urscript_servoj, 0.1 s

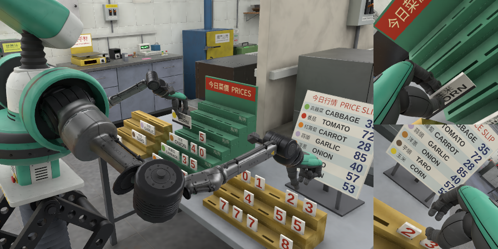R joints 18 66 -7 84 69 -46 -3, 559 -518 178, 20 0 -98, 98 -2 20, 18, tips 15 30 125, 24 63 125, 6 63 125, -10 41 66, -21 39 60. L joints 51 22 -39 94 17 -81 35, 619 112 215, 14 5 -99, -99 4 -14, 2, tips 15 -39 125, 24 -56 126, 6 -55 126, -10 -42 56, -22 -42 51. Torso joints 286. Base. Camera -191 -930 662, 59 73 -35, 77 -64 -3
servoj([0.3159, 1.1551, -0.1231, 1.4575, 1.2008, -0.7952, -0.0528]) # right
rq_move(207) # right
set_thumb([0.015, 0.030, 0.125]) # right
set_index([0.024, 0.063, 0.125]) # right
set_middle([0.006, 0.063, 0.125]) # right
set_ring([-0.010, 0.041, 0.066]) # right
set_little([-0.021, 0.039, 0.060]) # right
servoj([0.8843, 0.3817, -0.6820, 1.6378, 0.2961, -1.4145, 0.6071]) # left
rq_move(251) # left
set_thumb([0.015, -0.039, 0.125]) # left
set_index([0.024, -0.056, 0.126]) # left
set_middle([0.006, -0.055, 0.126]) # left
set_ring([-0.010, -0.042, 0.056]) # left
set_little([-0.022, -0.042, 0.051]) # left
set_torso([0.286])
set_base([0.000, 0.000, 0.0000])

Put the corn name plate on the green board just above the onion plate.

servoj([0.3278, 1.1413, -0.1082, 1.3315, 1.2992, -0.7798, -0.2215]) # right
rq_move(206) # right
set_thumb([0.015, 0.030, 0.124]) # right
set_index([0.024, 0.064, 0.125]) # right
set_ring([-0.010, 0.041, 0.065]) # right
servoj([0.8974, 0.3053, -0.7265, 1.5584, 0.2489, -1.3995, 0.6335]) # left
rq_move(255) # left
set_thumb([0.016, -0.052, 0.121]) # left
set_index([0.023, -0.050, 0.124]) # left
set_middle([0.006, -0.050, 0.123]) # left
set_ring([-0.011, -0.043, 0.055]) # left
set_little([-0.021, -0.042, 0.051]) # left
set_base([0.000, 0.000, -0.0002])
